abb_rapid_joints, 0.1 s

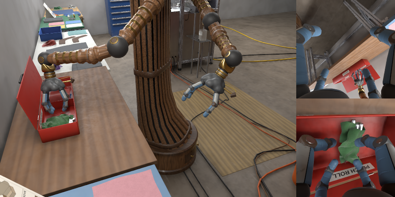R joints 97 57 84 68 -41 -94 -78, -322 -817 927, 24 -21 -95, 2 -97 22, 70, tips 0 -45 179, 45 0 179, 0 45 179, -45 0 179. L joints -49 60 -34 27 65 -75 -169, 407 -547 990, -44 -40 -81, 70 -72 -2, 160, tips 0 89 179, 90 0 179, 0 -90 179, -90 0 179. Torso joints 529. Base. Camera 643 -1505 1599, -41 76 -51, 89 46 -3
T_ROB_R: MoveAbsJ [96.9,57.2,83.6,68.0,-41.5,-93.5,-77.9], vmax, fine, tool0;
T_ROB_R: g_MoveTo 70.3;
T_ROB_R: Set_thumb [0.0,-45.0,179.0];
T_ROB_R: Set_index [44.6,-0.2,179.0];
T_ROB_R: Set_middle [0.1,44.8,178.9];
T_ROB_R: Set_ring [-44.6,-0.1,179.1];
T_ROB_L: MoveAbsJ [-48.6,59.6,-33.8,27.0,65.0,-74.8,-169.4], vmax, fine, tool0;
T_ROB_L: g_MoveTo 159.7;
T_ROB_L: Set_thumb [0.0,89.4,178.5];
T_ROB_L: Set_index [89.6,0.1,178.9];
T_ROB_L: Set_middle [0.0,-89.9,178.7];
T_ROB_L: Set_ring [-90.1,0.0,179.1];
Set_torso [528.9];
Set_base [0.0,0.0,0.0];

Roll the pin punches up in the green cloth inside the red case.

T_ROB_R: MoveAbsJ [99.4,57.3,85.2,65.8,-38.9,-94.2,-79.8], vmax, fine, tool0;
T_ROB_R: g_MoveTo 70.7;
T_ROB_R: Set_thumb [0.0,-45.2,179.1];
T_ROB_R: Set_index [45.0,-0.2,179.3];
T_ROB_R: Set_middle [0.1,45.2,179.0];
T_ROB_R: Set_ring [-44.4,-0.1,179.2];
T_ROB_L: MoveAbsJ [-48.6,59.5,-33.9,27.1,65.0,-74.8,-169.4], vmax, fine, tool0;
T_ROB_L: g_MoveTo 159.5;
T_ROB_L: Set_thumb [0.0,89.6,178.5];
T_ROB_L: Set_index [90.2,0.1,178.4];
T_ROB_L: Set_middle [0.0,-89.4,178.5];
T_ROB_L: Set_ring [-90.2,0.0,178.5];
Set_base [-0.1,0.0,0.0];
